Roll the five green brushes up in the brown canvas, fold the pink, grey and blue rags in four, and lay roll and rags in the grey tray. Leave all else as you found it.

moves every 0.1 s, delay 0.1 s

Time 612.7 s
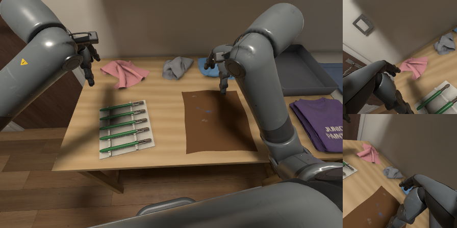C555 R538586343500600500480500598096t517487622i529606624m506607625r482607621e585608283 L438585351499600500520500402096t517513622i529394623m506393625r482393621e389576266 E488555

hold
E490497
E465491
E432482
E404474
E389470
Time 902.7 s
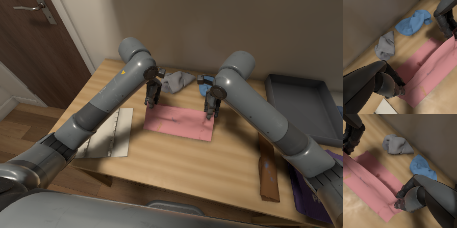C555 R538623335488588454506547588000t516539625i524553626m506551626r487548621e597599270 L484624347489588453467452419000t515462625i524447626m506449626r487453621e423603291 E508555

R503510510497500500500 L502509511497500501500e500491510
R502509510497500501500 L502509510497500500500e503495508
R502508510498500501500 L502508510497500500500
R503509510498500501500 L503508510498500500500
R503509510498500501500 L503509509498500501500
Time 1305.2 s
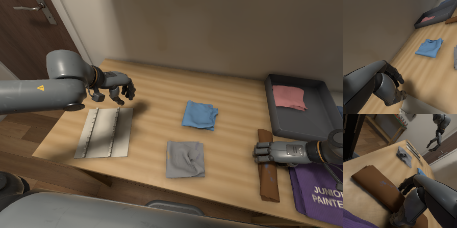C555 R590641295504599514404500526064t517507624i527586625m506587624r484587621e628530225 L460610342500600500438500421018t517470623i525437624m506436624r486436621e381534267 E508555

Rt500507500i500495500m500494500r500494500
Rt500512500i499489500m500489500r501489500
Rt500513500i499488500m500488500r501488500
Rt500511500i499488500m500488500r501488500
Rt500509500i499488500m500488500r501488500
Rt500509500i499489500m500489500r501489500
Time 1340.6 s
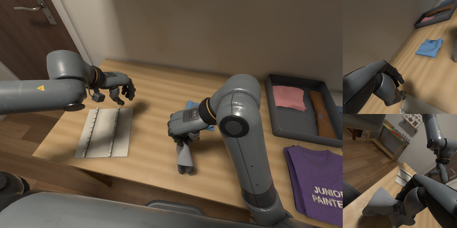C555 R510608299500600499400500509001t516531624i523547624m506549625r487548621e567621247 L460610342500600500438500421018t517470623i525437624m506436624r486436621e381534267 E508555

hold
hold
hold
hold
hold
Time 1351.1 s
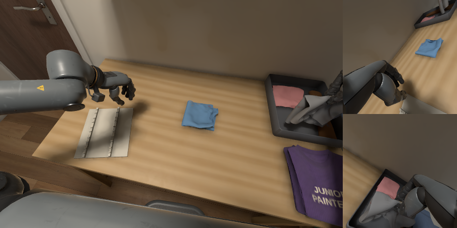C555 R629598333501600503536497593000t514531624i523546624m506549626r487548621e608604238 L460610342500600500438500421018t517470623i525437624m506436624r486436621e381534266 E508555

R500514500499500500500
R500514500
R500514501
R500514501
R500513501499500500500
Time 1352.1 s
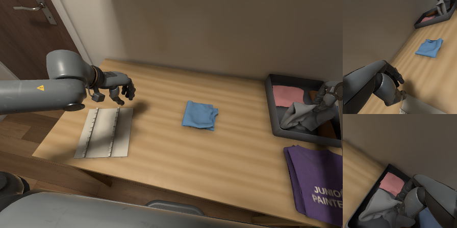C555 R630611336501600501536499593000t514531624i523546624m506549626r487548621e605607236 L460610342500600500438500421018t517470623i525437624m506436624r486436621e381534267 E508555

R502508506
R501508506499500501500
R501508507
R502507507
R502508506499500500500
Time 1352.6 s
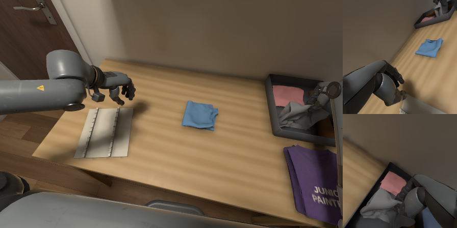C555 R631616340500600499536501593000t514531624i523546624m506549626r487548621e605607239 L460610342500600500438500421018t517470623i525437624m506436624r486436621e381534267 E508555

R501508506
R502507507499501500500
R502507507499500501500
R501507506
R501505503
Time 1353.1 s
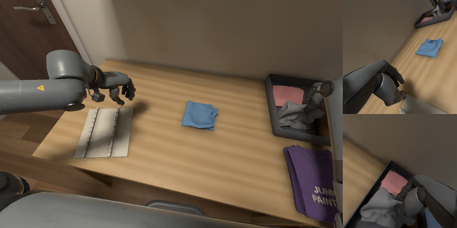C555 R632620343499600497536503593000t514531624i523546624m506549626r487548621e605606242 L460610342500600500438500421018t517470623i525437624m506436624r486436621e381534267 E508555

hold
hold
R500499500
R500499501
R502500505499500500500
R503501510498500500500
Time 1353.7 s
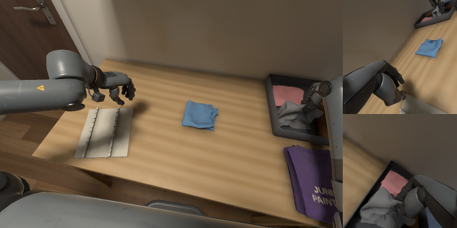C555 R632620345499600497536503593000t514531624i523546624m506549626r487548621e605606243 L460610342500600500438500421018t517470623i525437624m506436624r486436621e381534267 E508555

R504501512
R504502512499500501500
R504502512499500501500
R504501512499500500500
R503503510498500500500
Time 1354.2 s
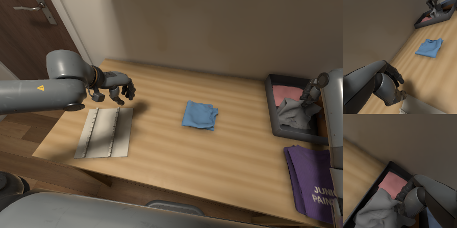C555 R635621351498600494536506593000t514531624i523546624m506549626r487548621e606603250 L460610342500600500438500421018t517470623i525437624m506436624r486436621e381534267 E508555

R502505509
R503506509499500501500
R503506509499500501500
R502506509499499500500
R502507509498499500500
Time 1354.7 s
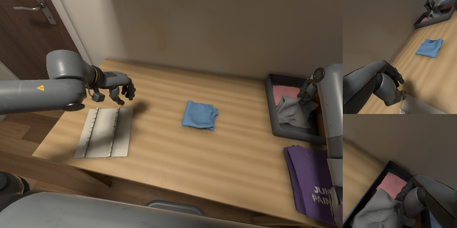C555 R636625356497600491535510593000t514531624i523546624m506549626r487548621e605601255 L460610342500600500438500421018t517470623i525437624m506436624r486436621e381534267 E508555

R502506509
R502505508499500501500
R501503505
hold
hold
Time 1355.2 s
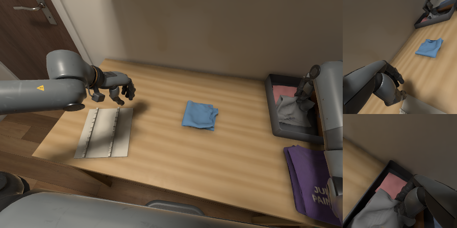C555 R637627359496599489535512593000t514531624i523546624m506549626r487548621e605599259 L460610342500600500438500421018t517470623i525437624m506436624r486436621e381534267 E508555

hold
R500494496
R499488492501500499500
R499485490
R499485489501500500500
R499485490502500500500
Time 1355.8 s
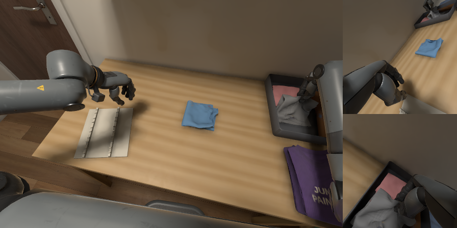C555 R636622356497599490535510593000t514531624i523546624m506549626r487548621e606600256 L460610342500600500438500421018t517470623i525437624m506436624r486436621e381534267 E508555

R499486490
R498487489501499499500
R498488489
R498489489501500500500
R498488489502500500500
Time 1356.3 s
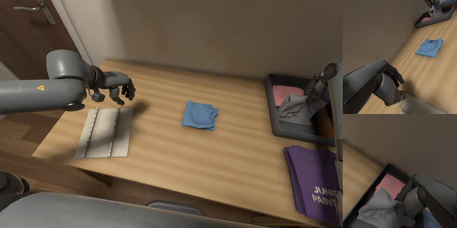C555 R636615350498600493534507594000t514531624i523546624m506549626r487548621e607601251 L460610342500600500438500421018t517470623i525437624m506436624r486436621e381534267 E508555

R498489489502499500500
R498488489
R498489488501499499500
R498489488
R497490487501500500500
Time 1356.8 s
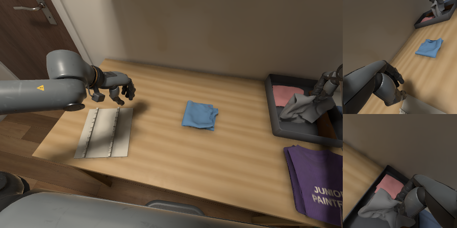C555 R634609344500600496533504594000t514531624i523546624m506549626r487548621e608602246 L460610342500600500438500421018t517470623i525437624m506436624r486436621e381534267 E508555

R496491486502500500500
R497492485502499500500
R497493485
R497493485501499499500
R497493486
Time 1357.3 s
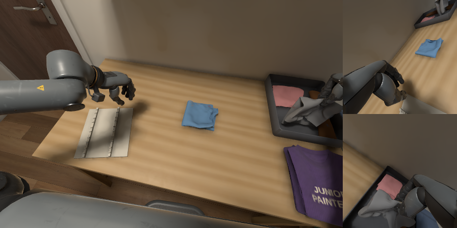C555 R633604336500600499532501595000t514531624i523546624m506549626r487548621e608604239 L460610342500600500438500421018t517470623i525437624m506436624r486436621e381534267 E508555

R497495489
R497499491
R498501492
R498501492
R498501492
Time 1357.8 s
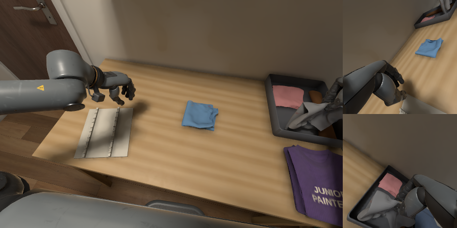C555 R631603330501600500532500595000t514531624i523546624m506549626r487548621e607605235 L460610342500600500438500421018t517470623i525437624m506436624r486436621e381534267 E508555

R498501493
R499500496
hold
hold
hold
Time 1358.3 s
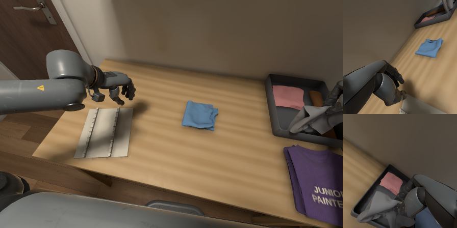C555 R631603328501600500532500595000t514531624i523546624m506549626r487548621e606606233 L460610342500600500438500421018t517470623i525437624m506436624r486436621e381534267 E508555

hold
hold
hold
hold
hold
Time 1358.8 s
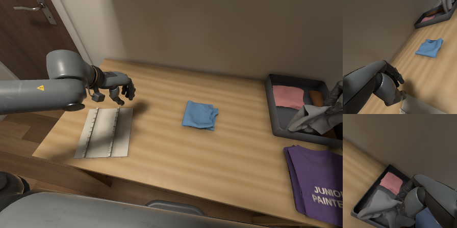C555 R631603328501600500532500595000t514531624i523546624m506549626r487548621e606606233 L460610342500600500438500421018t517470623i525437624m506436624r486436621e381534267 E508555

hold
hold
hold
hold
hold
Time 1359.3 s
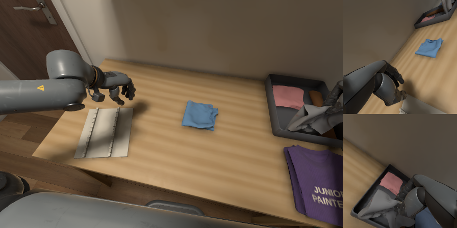C555 R631603328501600500532500595000t514531624i523546624m506549626r487548621e606606233 L460610342500600500438500421018t517470623i525437624m506436624r486436621e381534267 E508555

hold
hold
hold
hold
R501500503
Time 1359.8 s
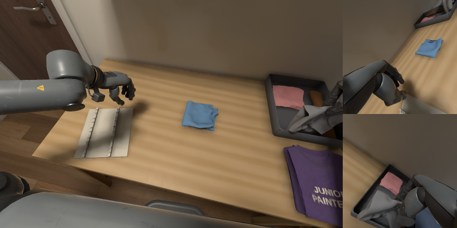C555 R631603328501600500532500595000t514531624i523546624m506549626r487548621e606606233 L460610342500600500438500421018t517470623i525437624m506436624r486436621e381534267 E508555

R502501507500501500500
R502501509500502500500
R502501510
R502501510500501500500
R502501508501502500500
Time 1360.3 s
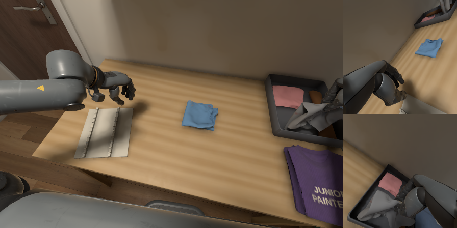C555 R632604332500600499533500594000t514531624i523546624m506549626r487548621e607605237 L460610342500600500438500421018t517470623i525437624m506436624r486436621e381534267 E508555

R501503503
R499506498500501500500
R499507497500501500500
R499507497500501500500
R499505495
